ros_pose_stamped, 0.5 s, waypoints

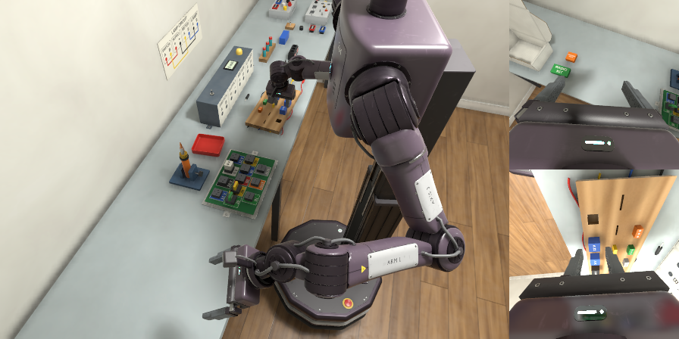R 250 -438 93, -9 -29 -95, 96 -29 0, 42. L 397 456 322, 75 2 -66, 4 -100 1, 110. Base. Camera 269 721 1051, 6 -63 -77, -100 -6 -3
right_pose: {position: {x: 0.2502, y: -0.4378, z: 0.0931}, orientation: {x: 0.795, y: 0.587, z: -0.123, w: 0.090}}
right_gripper: {position: 0.0417}
left_pose: {position: {x: 0.3966, y: 0.4559, z: 0.3222}, orientation: {x: -0.912, y: -0.017, z: -0.410, w: 0.004}}
left_gripper: {position: 0.1100}
base: {forward: 0.0000, left: 0.0000, turn_left: 0.000}

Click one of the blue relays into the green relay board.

right_pose: {position: {x: 0.2416, y: -0.4623, z: 0.0694}, orientation: {x: 0.810, y: 0.566, z: -0.126, w: 0.086}}
left_pose: {position: {x: 0.3968, y: 0.4549, z: 0.3223}, orientation: {x: -0.912, y: -0.018, z: -0.411, w: 0.005}}
base: {forward: -0.0002, left: -0.0001, turn_left: 0.000}
